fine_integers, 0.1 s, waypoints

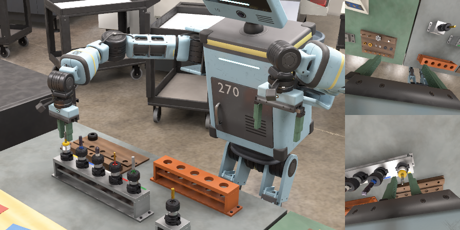R 561 -426 173, -1 0 -100, 0 -100 0, 30. L 457 357 401, -1 -1 -100, 0 -100 1, 110. Base. Camera 1644 998 1021, -70 -59 -40, -65 76 0
56143,-42567,17337,31393,-50,-157,2981,45717,35695,40135,31363,13,-90,11000,0,0,0

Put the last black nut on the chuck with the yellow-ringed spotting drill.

51550,-43304,17471,31264,-62,-140,2981,45726,35682,40174,31412,16,-14,11000,-15,-1,-2
